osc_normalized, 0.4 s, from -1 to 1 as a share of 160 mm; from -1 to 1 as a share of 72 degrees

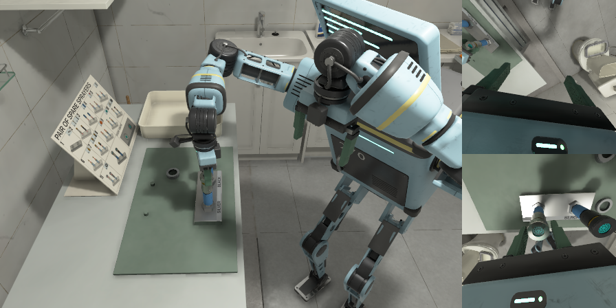R 501 -304 171, 0 0 -100, -49 -87 0, 47. L 431 23 450, 0 0 -100, 0 100 0, 110. Base. Camera 955 336 912, -50 -58 -64, -75 66 0

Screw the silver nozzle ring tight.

[0.000, 0.002, -0.002, -0.001, 0.001, 0.612, 0.35, 0.000, 0.000, 0.000, 0.000, 0.000, 0.000, -1.00, 0.000, 0.000, 0.000]
